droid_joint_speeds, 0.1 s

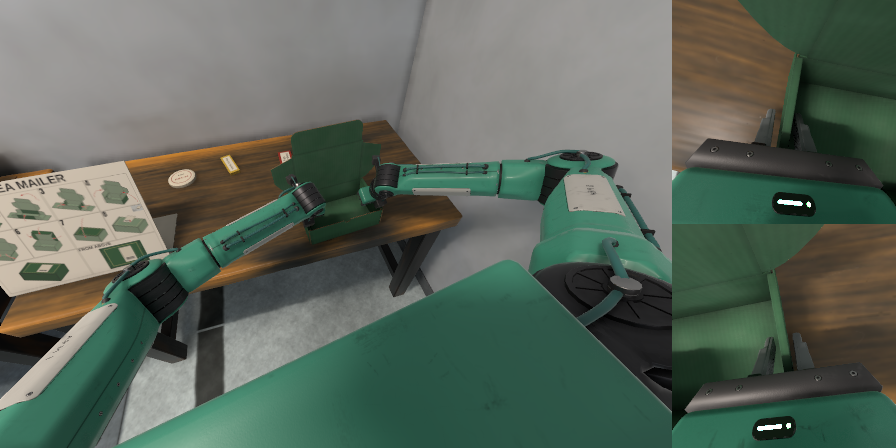R joints 63 62 -89 103 45 -56 60, 618 -380 815, 46 -6 -88, -7 -100 4, 26. L joints 60 -3 -83 72 31 -81 73, 639 -139 814, 47 1 -88, -4 -100 -3, 26. Torso joints 661. Base. Head -24 52. Camera 124 -33 1445, 56 -25 -79, -41 -91 0

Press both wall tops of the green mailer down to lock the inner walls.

[-0.01, -0.01, 0.00, -0.02, -0.01, 0.01, 0.00, 0.76, 0.00, 0.00, 0.00, 0.00, 0.00, 0.00, 0.00, 0.76, 0.000, 0.000, 0.000, 0.00, 0.00, 0.00]
